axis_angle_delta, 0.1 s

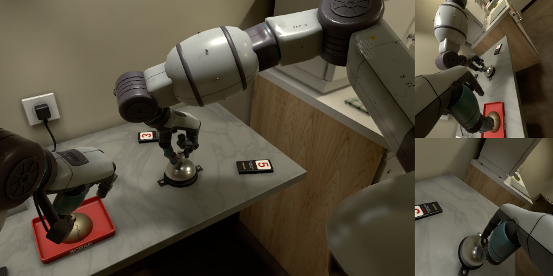R 741 -310 74, 1 0 -100, -25 -97 0, 9, tips 20 37 153, 24 76 154, 9 56 79. L 671 7 187, 32 -1 -95, -15 99 -6, 38, tips 22 -18 153, 22 -99 155, 8 -54 93. Camera 244 200 640, 51 -64 -58, -77 -64 2

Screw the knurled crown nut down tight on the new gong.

right position: 0.0 0.0 0.0; rotation: 0.00 -0.01 1.00 2.3; gripper: 0.8; thumb: -0.1 -0.1 0.0; index: -0.1 0.0 0.0; middle: 0.0 -0.1 0.1
left position: 0.0 0.0 0.0; gripper: 3.8; thumb: 0.0 0.0 0.0; index: 0.0 0.0 0.0; middle: 0.0 0.0 0.0
